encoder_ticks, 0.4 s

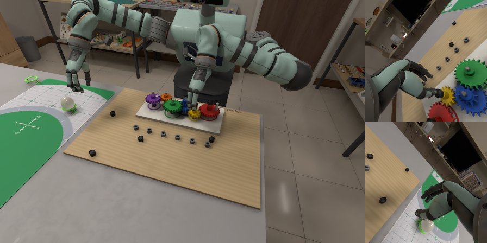R joints 143 95 -105 107 -114 74 -155, 634 -315 125, 0 0 -100, 100 -1 0, 28, tips 13 19 105, 20 60 105, 5 60 105. L joints 111 51 -54 115 110 -130 127, 578 53 103, -1 0 -100, -100 0 1, 28, tips 12 -19 105, 20 -60 106, 5 -59 105. Torso joints 37. Base. Camera 1075 151 482, -71 -19 -67, -29 96 3
3680,3124,859,3266,749,2885,280,28,13,19,105,20,60,105,5,60,105,3312,2625,1434,3353,3301,569,3498,28,12,-19,105,20,-60,106,5,-59,105,37,0,0,2048

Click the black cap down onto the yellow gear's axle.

3678,3122,858,3263,750,2883,280,29,13,19,105,20,60,105,5,60,105,3295,2624,1431,3360,3280,577,3496,28,12,-19,105,20,-61,106,5,-60,105,37,0,0,2048
